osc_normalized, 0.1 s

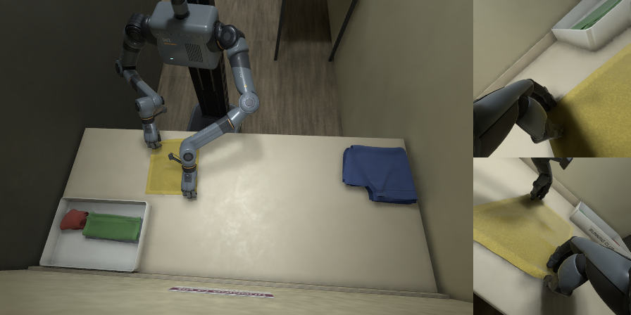R 467 -126 17, -2 2 -100, 98 18 -1, 14, tips 17 33 122, 25 64 124, 6 63 123, -14 61 121. L 687 103 18, 1 0 -100, -99 -10 -1, 36, tips 17 -20 123, 26 -73 125, 6 -73 124, -15 -74 121. Base. Camera 964 430 1196, -37 -10 -92, -18 98 -4

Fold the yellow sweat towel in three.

[-0.019, -0.004, 0.000, 0.002, -0.004, -0.022, 0.66, 0.000, 0.000, 0.000, 0.000, 0.000, 0.000, 0.000, 0.000, 0.000, 0.000, 0.000, 0.000, 0.000, 0.000, 0.000, 0.000, 0.000, 0.000, 0.21, 0.000, 0.000, 0.000, 0.000, 0.000, 0.000, 0.000, 0.000, 0.000, 0.000, 0.000, 0.000, 0.000, 0.000, 0.000]
